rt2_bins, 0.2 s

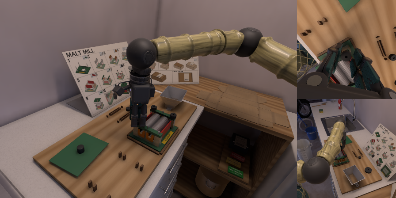R 756 -80 1017, 0 0 -100, 67 -74 0, 32. Base. Camera 519 312 1363, 40 -77 -50, -86 -50 9

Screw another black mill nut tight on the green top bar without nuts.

0 127 128 128 128 128 91 255 128 128 128
